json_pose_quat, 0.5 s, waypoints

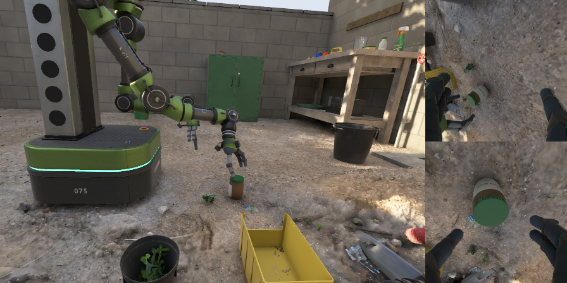R 625 -119 141, 37 -10 -92, 53 84 13, 97, tips 0 -58 145, 12 56 146, -12 57 147. L 420 115 191, 11 -59 -80, 18 81 -57, 126, tips 0 75 145, 12 -74 147, -12 -74 147. Camera 430 -990 505, 8 96 -26, 100 -7 5
{"right": {"position": [0.625, -0.119, 0.141], "rotation": [0.195, 0.286, 0.938, 0.008], "gripper": 0.097, "thumb": [0.000, -0.058, 0.145], "index": [0.012, 0.056, 0.146], "middle": [-0.012, 0.057, 0.147]}, "left": {"position": [0.420, 0.115, 0.191], "rotation": [0.077, 0.068, 0.947, -0.304], "gripper": 0.126, "thumb": [0.000, 0.075, 0.145], "index": [0.012, -0.074, 0.147], "middle": [-0.012, -0.074, 0.147]}}

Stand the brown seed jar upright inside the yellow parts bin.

{"right": {"position": [0.622, -0.119, 0.097], "rotation": [0.198, 0.279, 0.940, 0.013], "gripper": 0.088, "thumb": [0.000, -0.053, 0.146], "index": [0.012, 0.052, 0.147], "middle": [-0.012, 0.052, 0.147]}}
